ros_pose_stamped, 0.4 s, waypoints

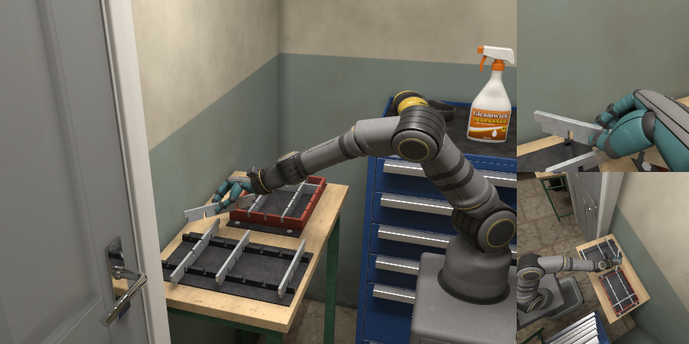R 654 19 89, 52 50 -69, 73 -68 6, 0, tips 13 33 104, 19 45 105, 5 45 105. Base. Camera 173 1078 731, 30 -85 -43, -95 -32 -2
pose: {position: {x: 0.6539, y: 0.0194, z: 0.0893}, orientation: {x: -0.839, y: -0.378, z: -0.368, w: 0.132}}
gripper: {position: 0.0000}
thumb: {thumb_x: 0.0130, thumb_y: 0.0332, thumb_z: 0.1036}
index: {index_x: 0.0195, index_y: 0.0453, index_z: 0.1048}
middle: {middle_x: 0.0054, middle_y: 0.0448, middle_z: 0.1052}
base: {forward: 0.0000, left: 0.0000, turn_left: 0.000}

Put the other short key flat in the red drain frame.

pose: {position: {x: 0.6059, y: -0.0610, z: 0.0874}, orientation: {x: -0.911, y: -0.152, z: -0.382, w: 0.032}}
gripper: {position: 0.0002}
thumb: {thumb_x: 0.0189, thumb_y: 0.0700, thumb_z: 0.0793}
index: {index_x: 0.0154, index_y: 0.0261, index_z: 0.0945}
middle: {middle_x: 0.0030, middle_y: 0.0238, middle_z: 0.0911}
base: {forward: 0.0000, left: -0.0001, turn_left: 0.000}
